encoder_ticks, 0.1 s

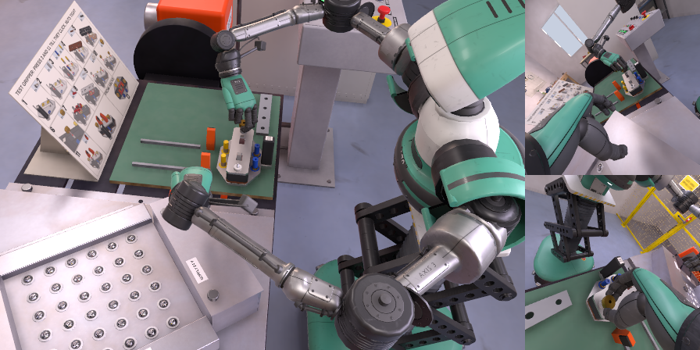R joints 109 55 -107 83 133 -85 -98, 489 -240 92, 0 -1 -100, -51 86 -1, 17, tips 14 28 124, 23 61 125, 6 58 125, -10 43 56, -22 42 51. L joints 100 47 -84 81 130 -67 -60, 561 117 178, 1 -21 -98, -4 98 -21, 67, tips 15 -6 125, 24 -88 126, 6 -88 125, -10 -40 66, -21 -39 59. Torso joints 200. Base. Camera 480 752 951, -4 -68 -73, -100 -2 7
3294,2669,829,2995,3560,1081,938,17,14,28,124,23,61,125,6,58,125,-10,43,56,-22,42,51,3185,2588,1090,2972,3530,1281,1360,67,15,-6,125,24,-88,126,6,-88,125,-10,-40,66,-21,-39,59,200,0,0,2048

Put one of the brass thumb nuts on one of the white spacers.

3320,2789,809,3128,3521,1288,1223,2,17,41,120,22,53,122,6,53,122,-10,42,56,-22,42,51,3184,2588,1089,2971,3529,1282,1359,68,15,-6,125,24,-88,126,6,-88,125,-10,-40,65,-21,-39,59,201,0,0,2048
